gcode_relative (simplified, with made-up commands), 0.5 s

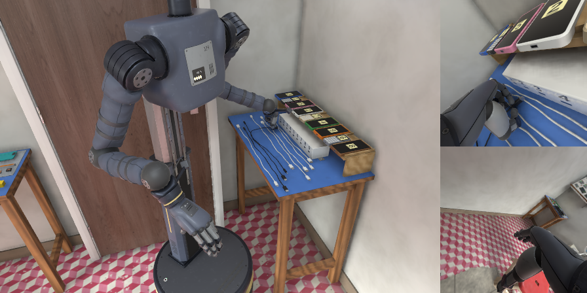R 340 -300 179, 0 0 -100, 99 17 0, 96, tips 15 -12 123, 21 106 124, 4 106 125, -13 107 122, -28 104 102. L 54 605 14, -2 8 -100, 35 -93 -8, 2, tips 18 -34 106, 18 -60 108, 6 -43 75, -10 -40 66, -21 -40 59. Base. Camera 752 -673 830, -55 64 -54, 78 62 -5

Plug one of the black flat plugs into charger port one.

T2 G91 G1 X-2.3 Y4.9 Z-6.4 A0.0 B0.0 C0.0 S2.6
